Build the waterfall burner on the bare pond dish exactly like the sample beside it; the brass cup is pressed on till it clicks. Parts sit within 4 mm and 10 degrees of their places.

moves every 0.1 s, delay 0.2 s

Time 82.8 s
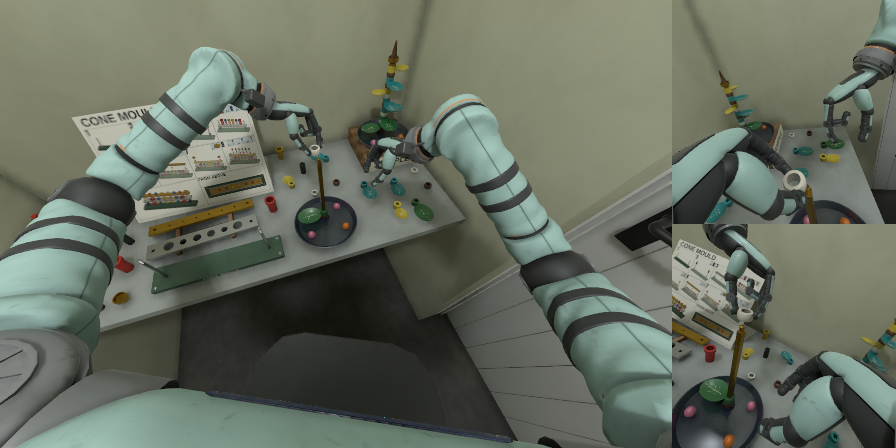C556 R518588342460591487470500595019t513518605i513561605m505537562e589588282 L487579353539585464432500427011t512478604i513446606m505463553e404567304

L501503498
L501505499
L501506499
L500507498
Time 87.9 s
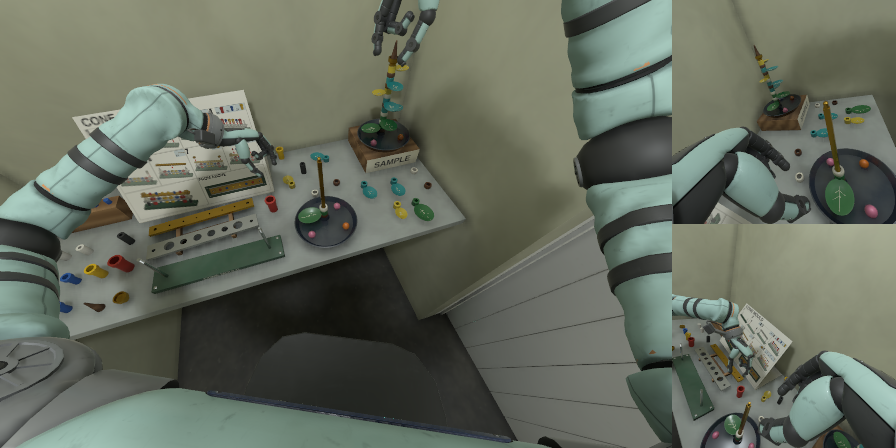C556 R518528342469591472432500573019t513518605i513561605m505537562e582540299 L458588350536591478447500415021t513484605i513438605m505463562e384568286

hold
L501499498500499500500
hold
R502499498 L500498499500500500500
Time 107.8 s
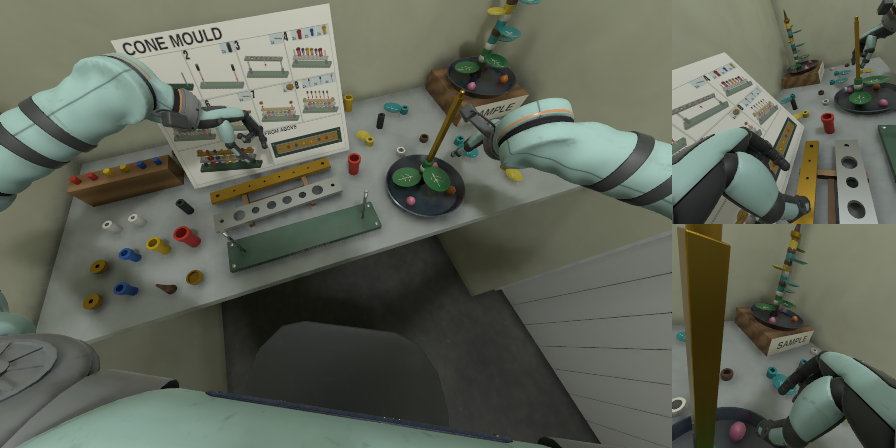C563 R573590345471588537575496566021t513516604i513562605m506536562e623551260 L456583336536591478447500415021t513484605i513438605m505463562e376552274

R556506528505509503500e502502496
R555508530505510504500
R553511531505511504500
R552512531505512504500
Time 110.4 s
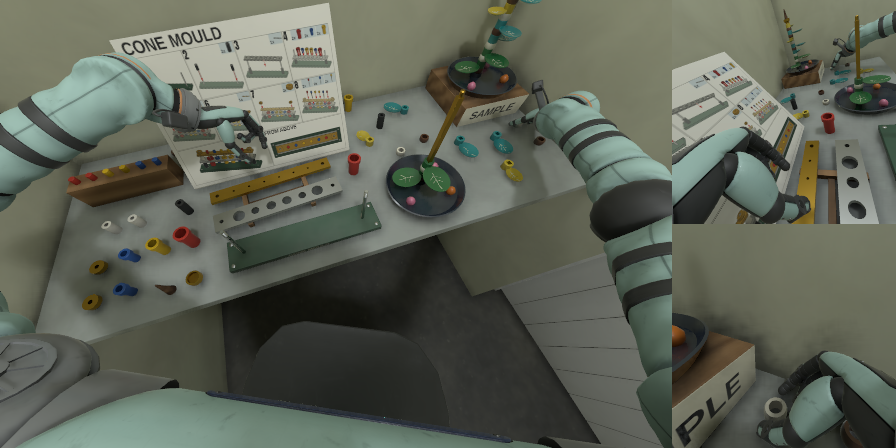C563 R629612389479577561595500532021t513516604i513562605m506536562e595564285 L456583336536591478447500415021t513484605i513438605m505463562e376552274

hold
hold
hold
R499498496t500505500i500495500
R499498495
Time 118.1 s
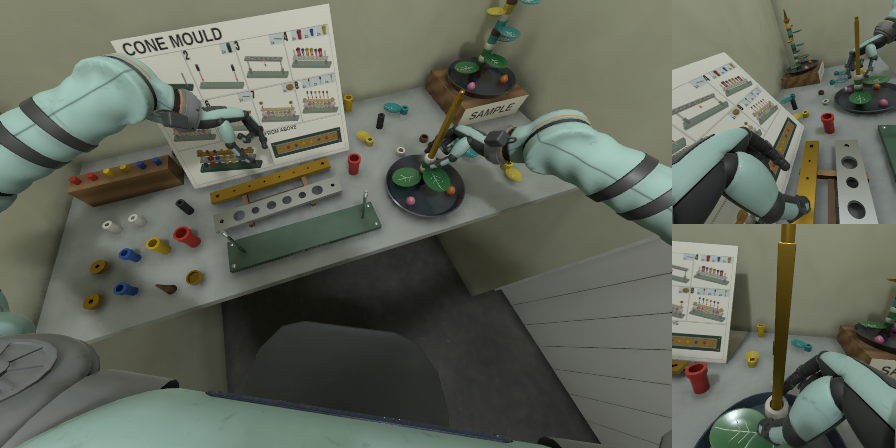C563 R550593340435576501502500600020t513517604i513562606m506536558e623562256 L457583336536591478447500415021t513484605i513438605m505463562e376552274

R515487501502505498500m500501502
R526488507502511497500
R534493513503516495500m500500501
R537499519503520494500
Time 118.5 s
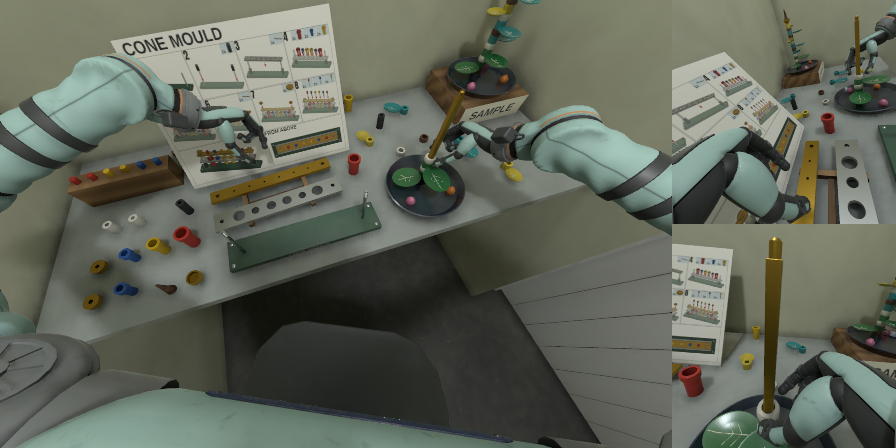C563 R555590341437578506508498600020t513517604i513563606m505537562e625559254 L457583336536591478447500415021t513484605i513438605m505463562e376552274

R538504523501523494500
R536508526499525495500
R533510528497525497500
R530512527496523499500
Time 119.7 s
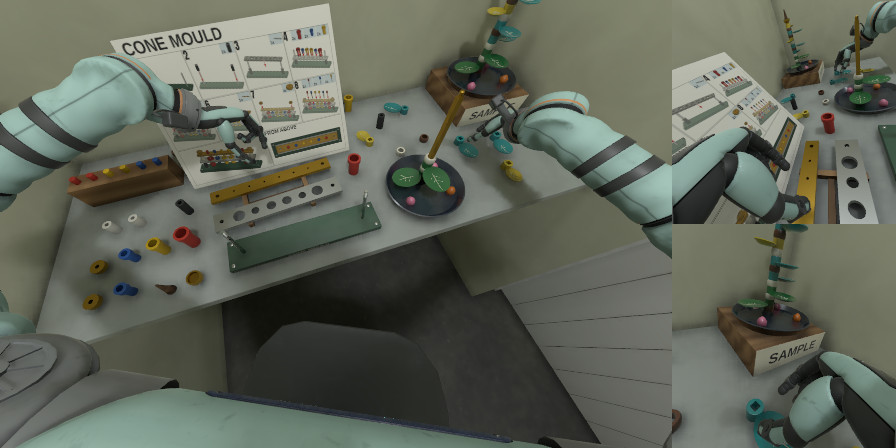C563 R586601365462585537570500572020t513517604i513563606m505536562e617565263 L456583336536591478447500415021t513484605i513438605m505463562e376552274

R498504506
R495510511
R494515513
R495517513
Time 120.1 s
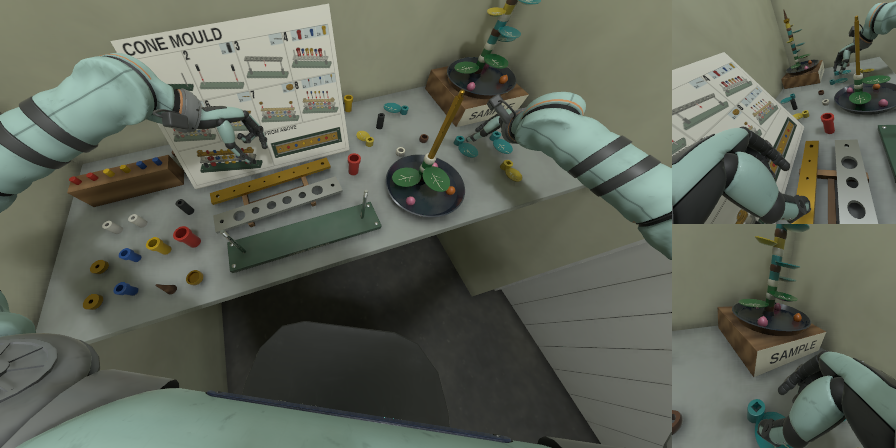C563 R585603368462585537570500572020t513517604i513563606m505536562e615567266 L456583336536591478447500415021t513484605i513438605m505463562e376552274

R496515508
R498512502
R500506499
hold
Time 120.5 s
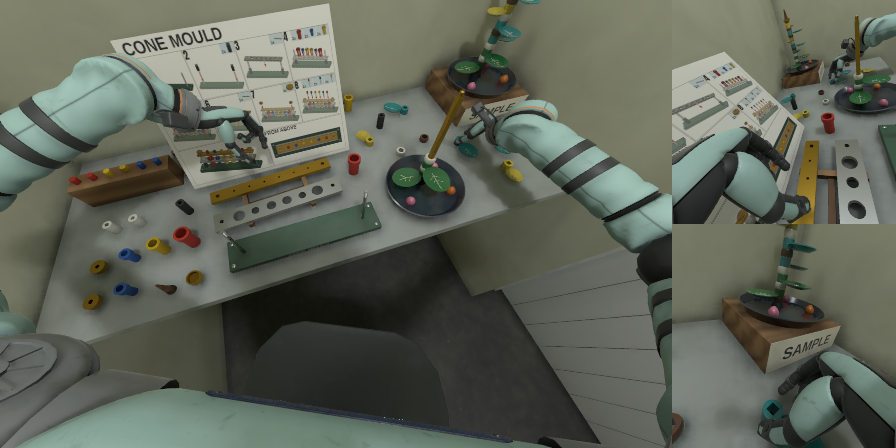C563 R583610372462585537570500572020t513517604i513563606m505536562e610571269 L457583336536591478447500415021t513484605i513438605m505463562e376552274

R500499499500500501500
hold
hold
Rt500503500i500497500
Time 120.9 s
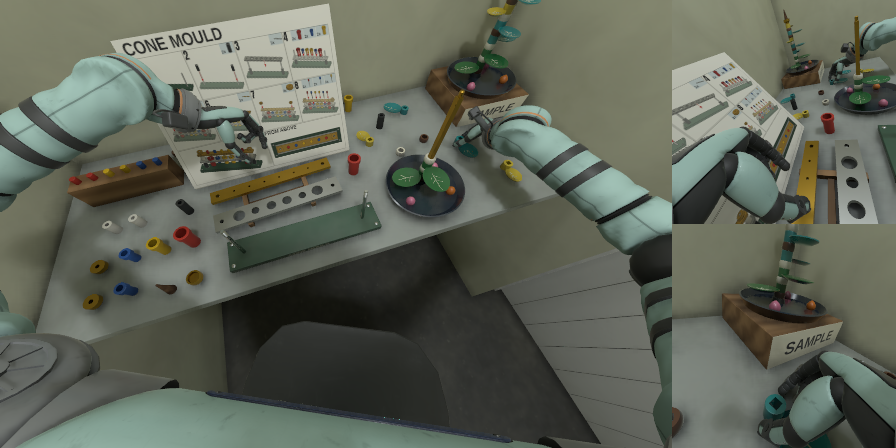C563 R583612372461585537570500572020t513517604i513563606m505536562e610572269 L456583336536591478447500415021t513484605i513438605m505463562e376552274

Rt500505500i500494500
Rt500505500
R500498499t500504500i500494500
Rt500504500i500494500
Rt500504500i500494500
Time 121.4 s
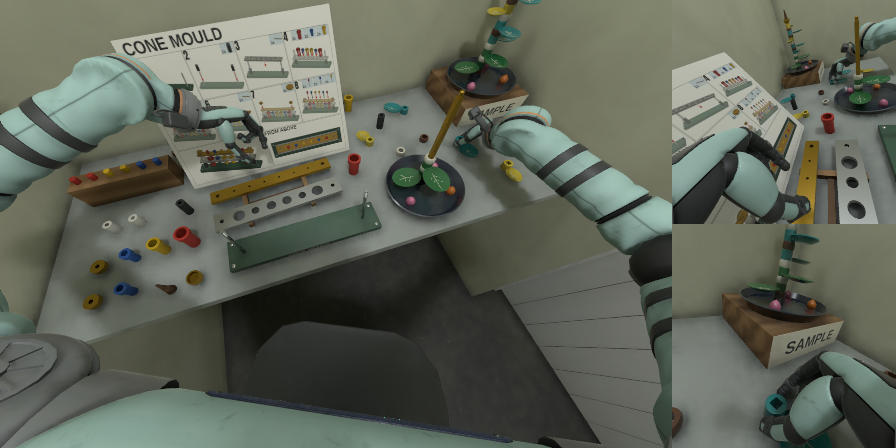C563 R583611372462585537570500572013t513521604i513558606m505536562e610572269 L456583336536591478447500415021t513484605i513438605m505463562e376552274

Rt500501500i500497499
Rt500505499i500494498m500500499
Rt500509497i501490496m500500497
Rt501511497i502489497
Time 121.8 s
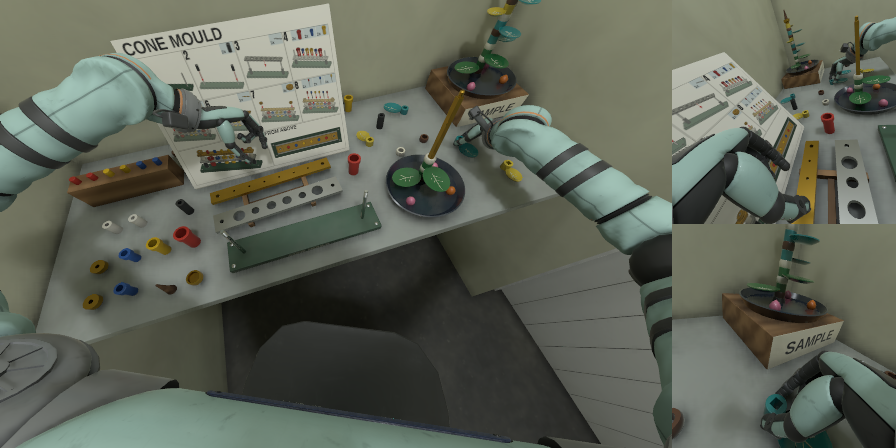C563 R583611372462585537570500572011t513522605i513555606m505536562e610571269 L456583336536591478447500415021t513484605i513438605m505463562e376552274

Rt501512497i502489497m500500497
Rm500500497
R500496498
R499488495500496500500m500500497
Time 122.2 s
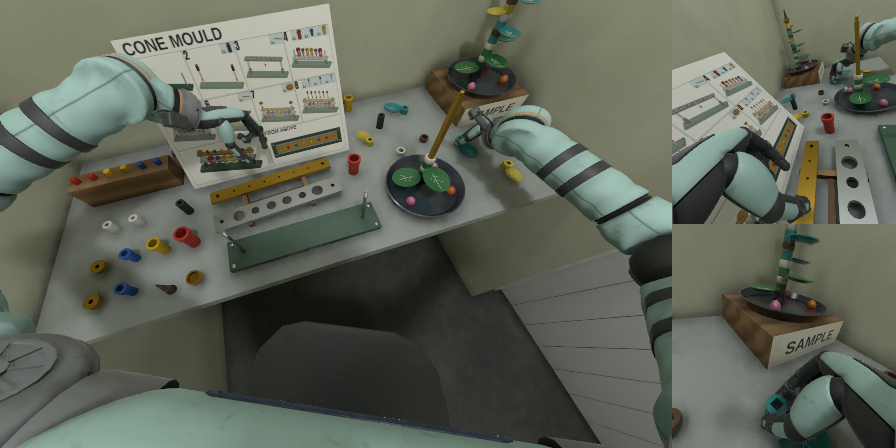C563 R583611372462585537570500572009t513523604i513553605m505537559e610572269 L457583336536591478447500415021t513484605i513438605m505463562e376552274

R496478492500490501500
R492466486500484501500e515478494
R489455482500479500500m500500498
R484449480499476499500
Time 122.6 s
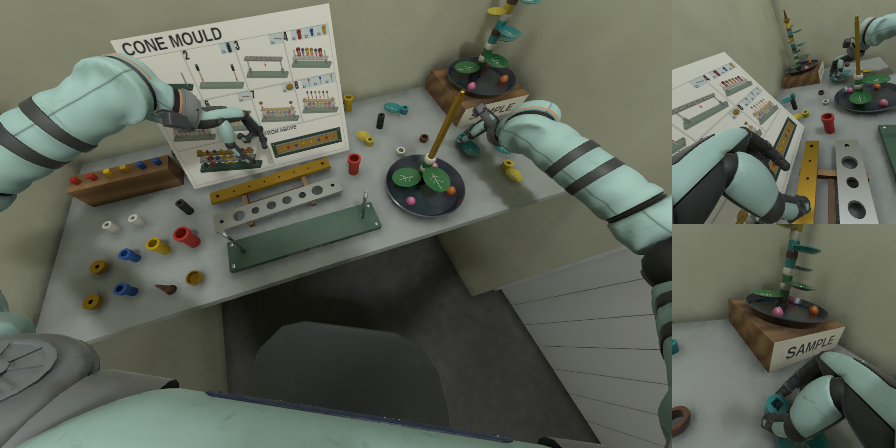C563 R582605370458584533562501578009t513523604i513553605m505537556e615566266 L456583336536591478447500415021t513484605i513438605m505463562e376552274

R481446480498474498500
R479447481499472498500m500501498
R478448482500471498500
R478452483500472499500
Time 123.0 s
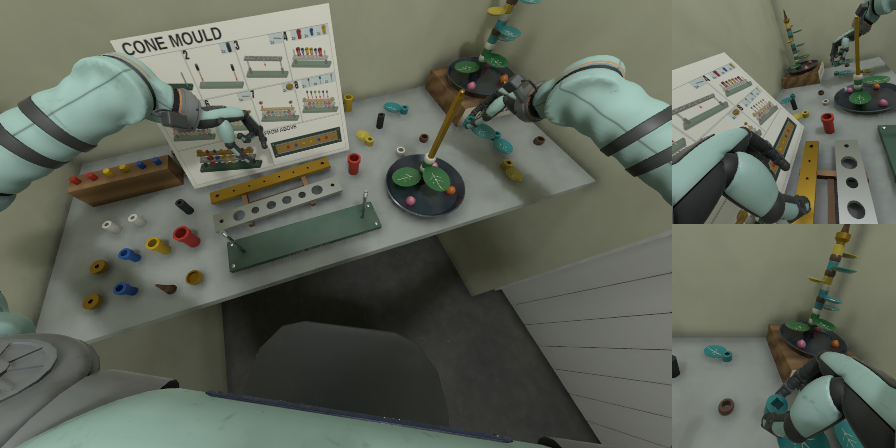C563 R574584361451586515530500595009t513523604i513553605m505537554e620554264 L456583336536591478447500415021t513484605i513438605m505463562e376552274

R479455483500472500500
R479459483500472501500
R479463483499472502500
R480468483499473502500
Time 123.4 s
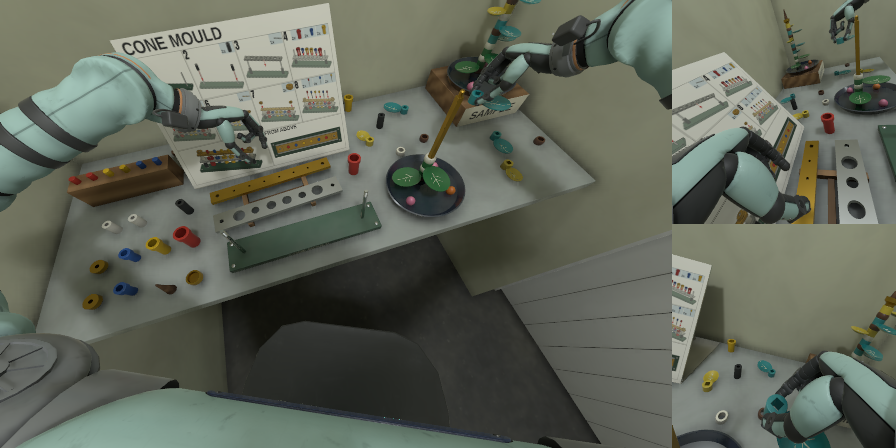C563 R566566354451587497494500600010t513523604i513553605m505538553e619548267 L456583336536591478447500415021t513484605i513438605m505463562e376552274

R481472484499475502500
R484481486499480502500
R489488489499486502500
R494493494
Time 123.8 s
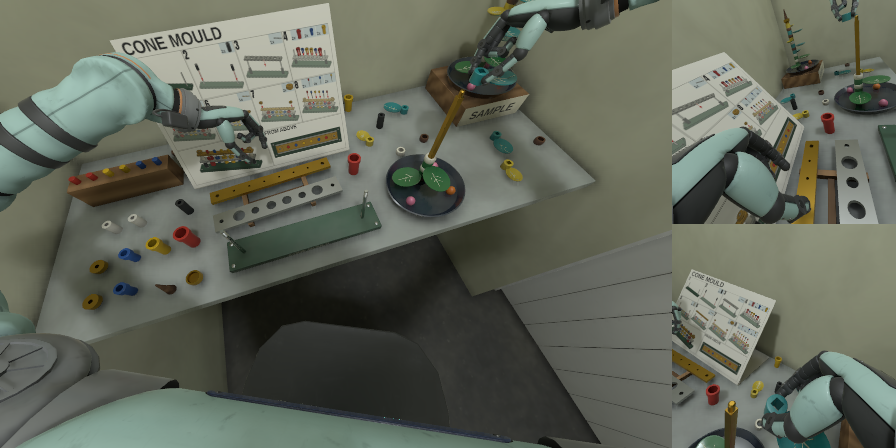C563 R556552346455586476452500588010t513523604i513553605m505538552e612543274 L456583336536591478447500415021t513484605i513438605m505463562e376552274

R498497497499498501500
hold
R501499499500500500500
R500499498
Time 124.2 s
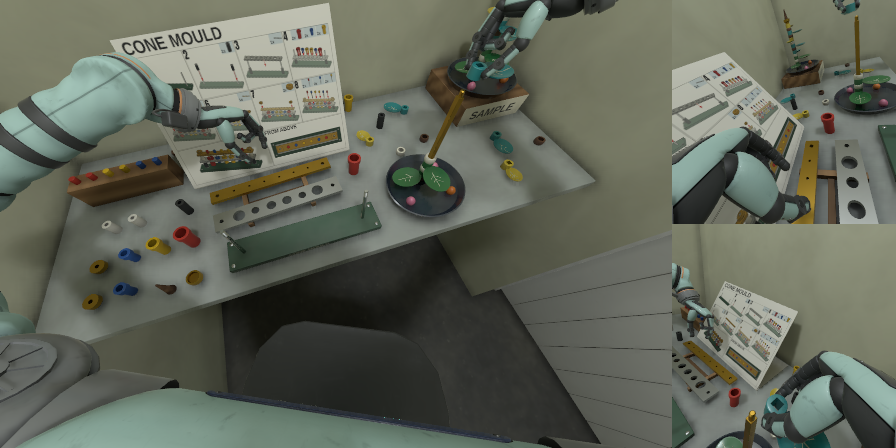C563 R554550344456585470445500583010t513523604i513553605m505538552e611543275 L456583336536591478447500415021t513484605i513438605m505463562e376552274

R495500494501499499500
R490502490501498497500
R490502489501498497500
R492502491501498498500
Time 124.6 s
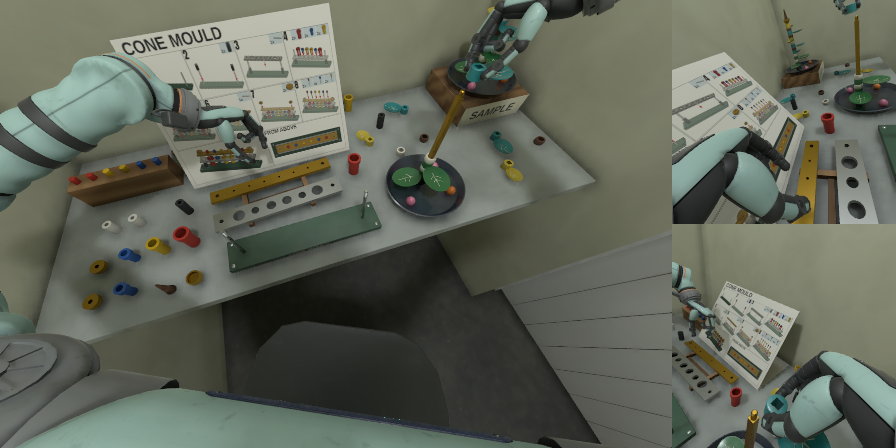C563 R553550343457585471444500583010t513523604i513553605m505538552e612543275 L456583336536591478447500415021t513484605i513438605m505463562e376552274

R496502495
R499503498
R500505499
R500506499
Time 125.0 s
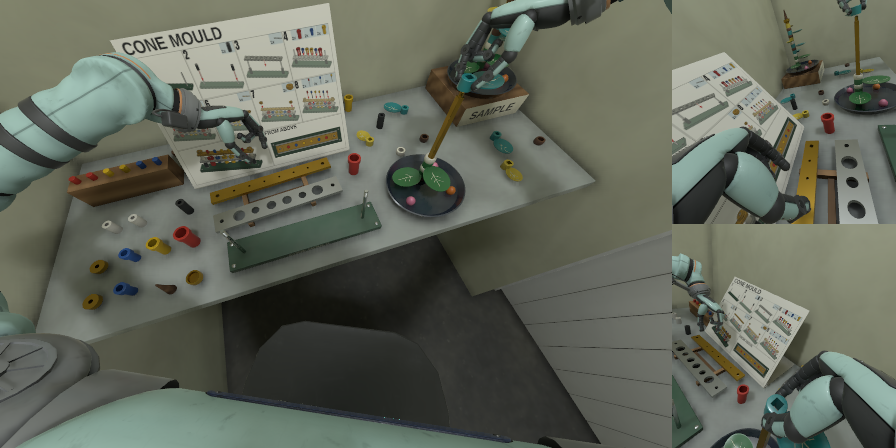C563 R550552340460587471442501581010t513523604i513553605m505538552e612544274 L456583336536591478447500415021t513484605i513438605m505463562e376552274

R500507498
R500507498
R500503499
hold
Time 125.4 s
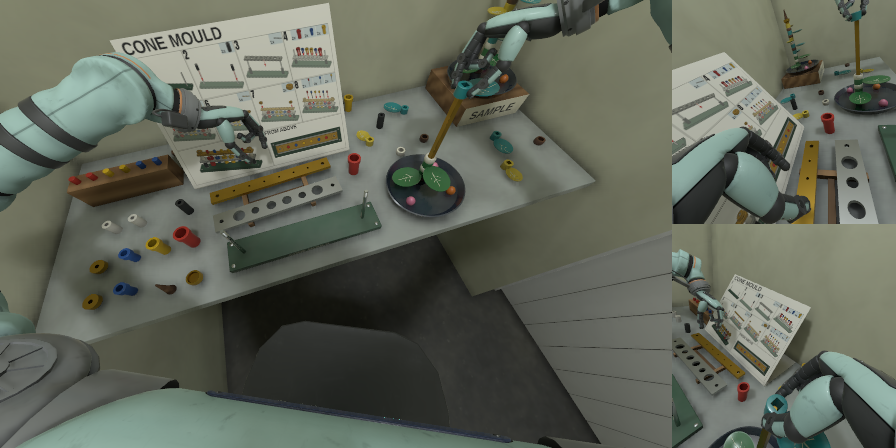C563 R550556340460587471442501581010t513523604i513553605m505538552e613546274 L456583336536591478447500415021t513484605i513438605m505463562e376552274

R501499499
hold
R500499499
hold
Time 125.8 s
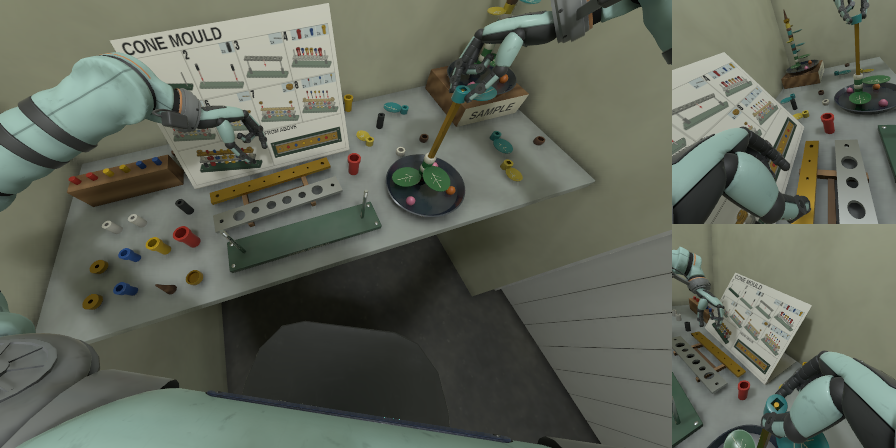C563 R550556340460587471442501581010t513523604i513553605m505538552e613546274 L456583336536591478447500415021t513484605i513438605m505463562e376552274

R500503499
R500512499
R500523499
R500531499
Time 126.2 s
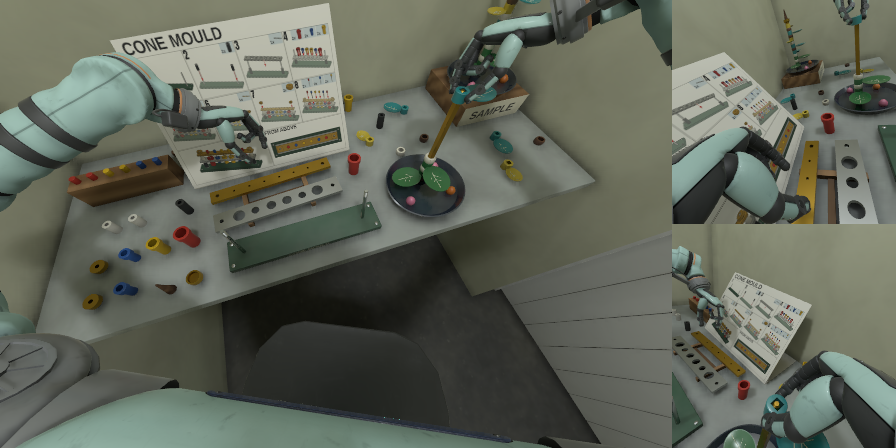C563 R550558340460587471442501581010t513523604i513553605m505538552e613548274 L456583336536591478447500415021t513484605i513438605m505463562e376552274

R501536499
R501537499
R500536499
R500534499
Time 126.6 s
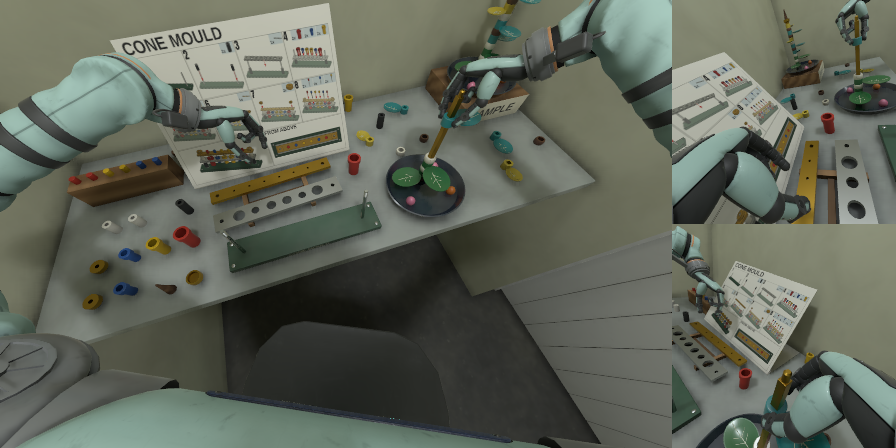C563 R550571340460587470442501581010t513523605i513553605m505538552e613554272 L456583336536591478447500415021t513484605i513438605m505463562e376552274

R500528499
R500520499
R500511499
hold
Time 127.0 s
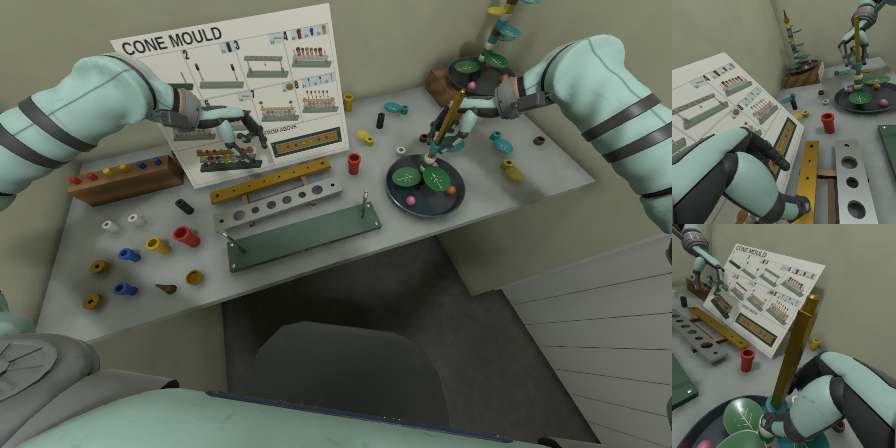C563 R550587340460587470442501581010t513523605i513553605m505538552e613564270 L456583336536591478447500415021t513484605i513438605m505463562e376552274

R500499499
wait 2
Rt500506499i500495499
Rt500501500i500499500
Rt500499500i500501500
Rt500499500i500502500
Rt500498500i500502500
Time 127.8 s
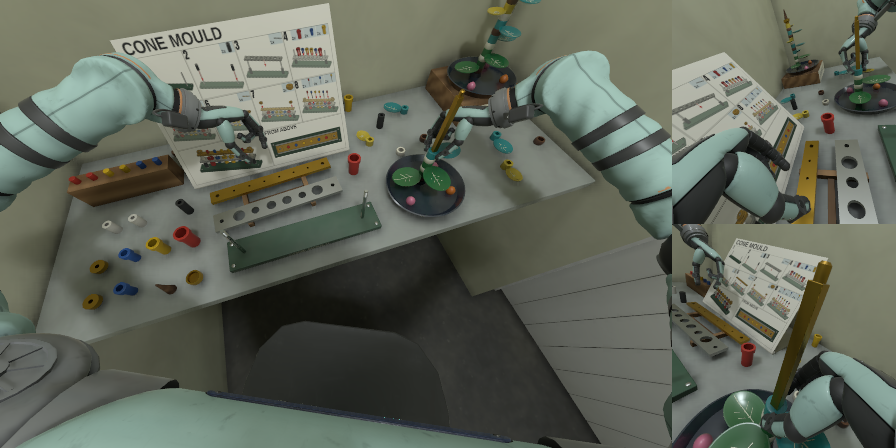C563 R550589340460587471442501581012t513521605i513555606m505538552e613565269 L456583336536591478447500415021t513484605i513438605m505463562e376552274

Rt500497500i500503500
Rt500493500i500507500m500499504
Rt500495500m500500505
Rt500498500m500500505
Rm500500505
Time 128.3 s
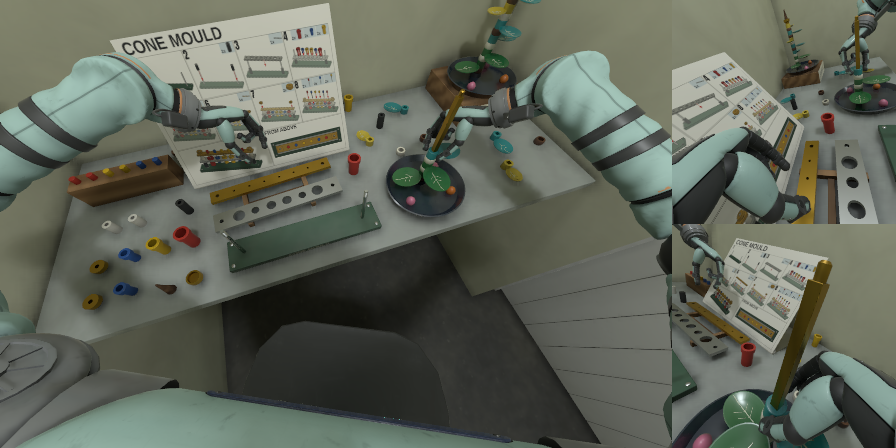C563 R550589340460587471442501581019t513517605i513560606m505537554e613565269 L456583336536591478447500415021t513484605i513438605m505463562e376552274

Rm500500504
Rm500499504
R504494500500503500500
R511486501500508500500
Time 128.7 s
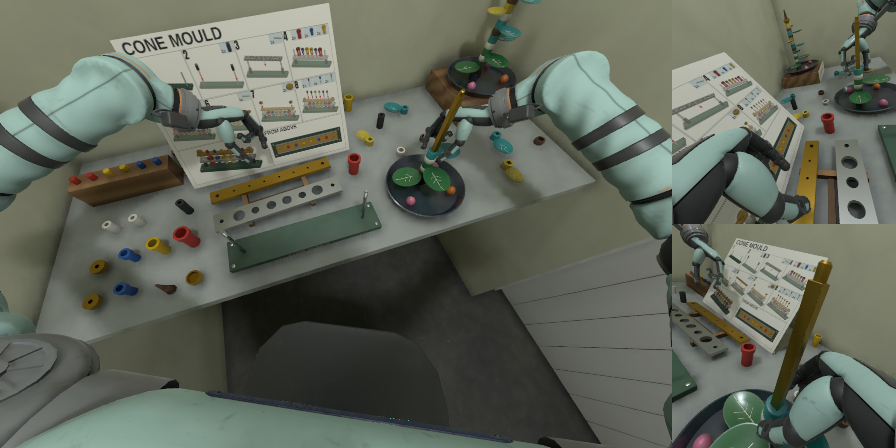C563 R550589340460587471442501581021t513516605i513563606m505537560e613565269 L456583336536591478447500415021t513484605i513438605m505463562e376552274

R521481501500515500500
R530481502500522500500
R537483503500526500500
R541487503500527500500
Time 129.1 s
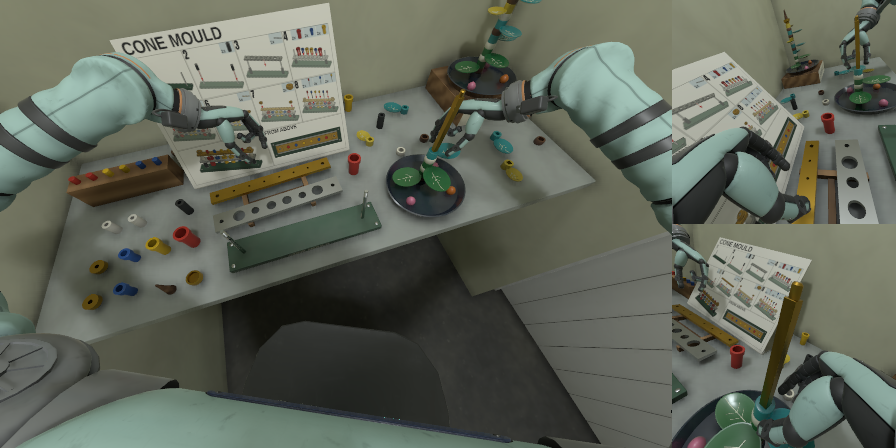C563 R557584341456587478457501590021t513516605i513563606m505536562e619559264 L457583336536591478447500415021t513484605i513438605m505463562e376552274

R542491504500528501500
R543494506500529501500
R544496507501529500500
R544499508501528499500
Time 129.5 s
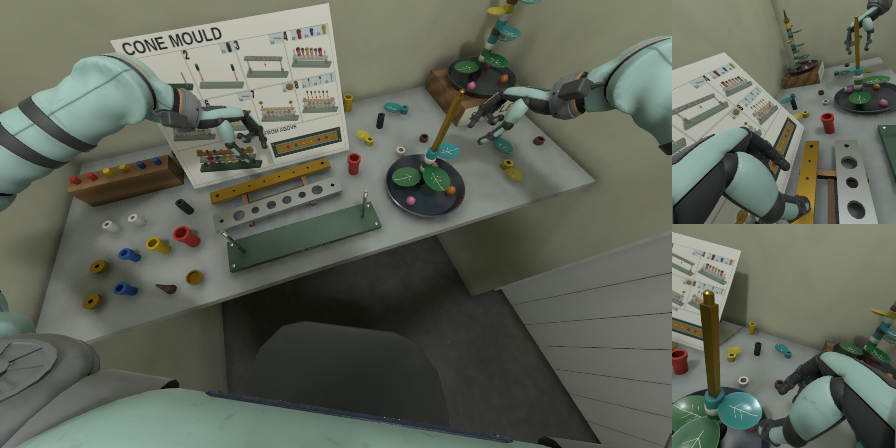C563 R574579344449586498498501600021t513516605i513563606m505536562e626552253 L456583336536591478447500415021t513484605i513438605m505463562e376552274

R545502509501528499500
R545505510501529499500
R544508511501529499500
R543510512501529499500
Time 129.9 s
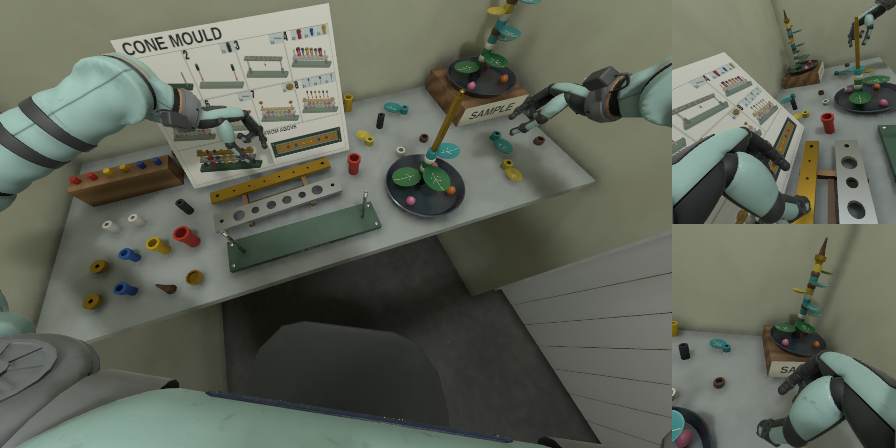C563 R592579349452586518535500594021t513516605i513563606m505536562e629549248 L456583336536591478447500415021t513484605i513438605m505463562e376552274

R541513512501529499500
R540515512501530499500
R537518512501530500500
R535520511501529500500
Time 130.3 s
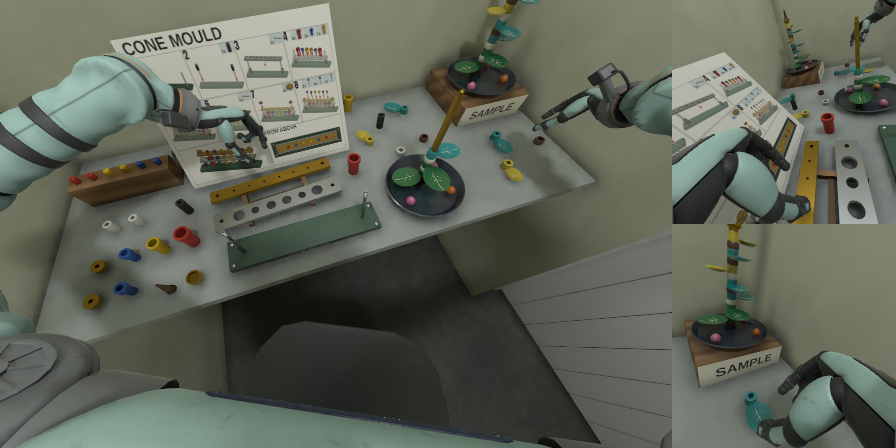C563 R614585355467586539575499566021t513516605i513563606m505536562e628551250 L456583336536591478447500415021t513484605i513438605m505463562e376552274

R532522510501528499500
R527524510500528500500
R519522509500524500500
R510518507500518499500
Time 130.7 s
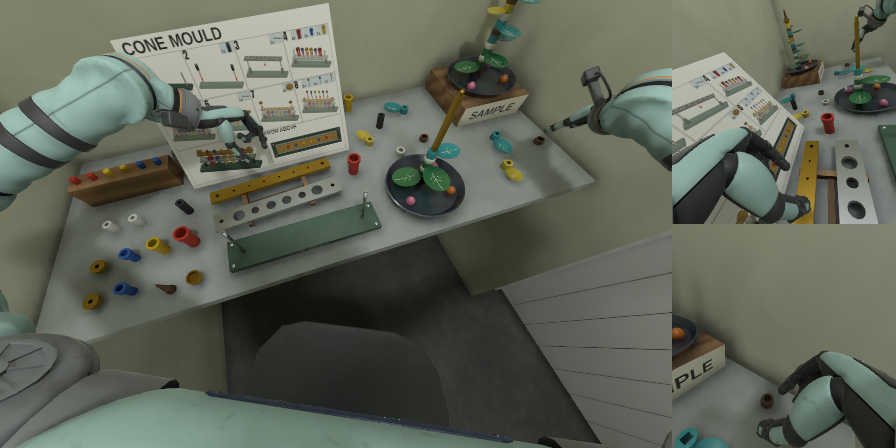C563 R628593360483585550594500533021t513516605i513563606m505536562e624557256 L456583336536591478447500415021t513484605i513438605m505463562e376552274

R504511504500511499500
hold
hold
hold
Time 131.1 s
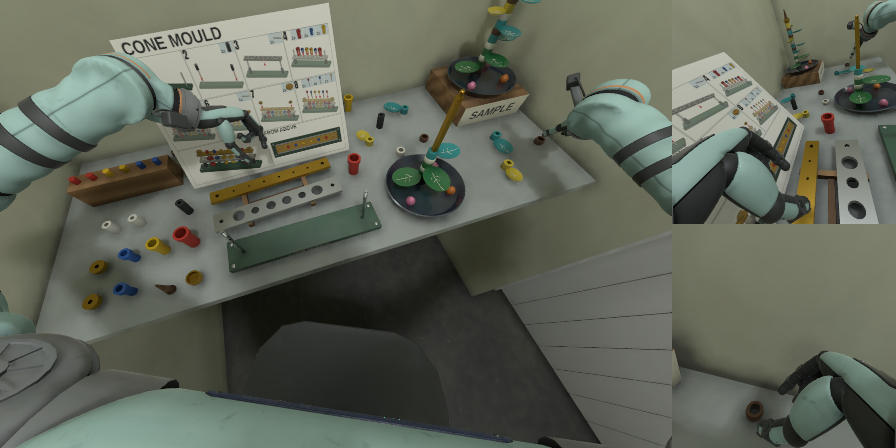C563 R635601364497585553600500505021t513516605i513563606m505536562e618562264 L456583336536591478447500415021t513484605i513438605m505463562e376552274

R502506505
R504512511500501500500
R504516513
R504517512
